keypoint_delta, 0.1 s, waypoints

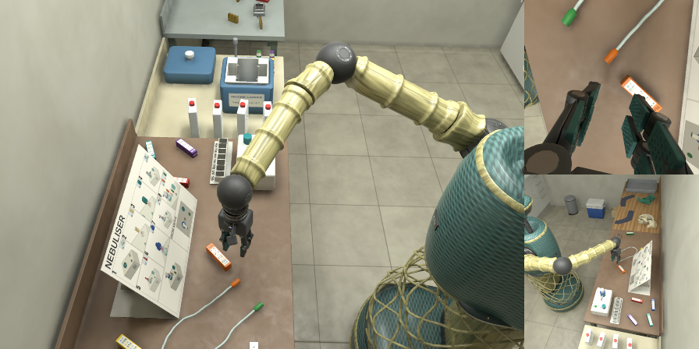R -48 1064 679, 0 100 0, -93 0 37, 40. Base. Camera 1192, 2 75 66, 100 -2 0

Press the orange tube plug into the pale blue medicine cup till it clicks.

R494539443488500481507500514 B500500500
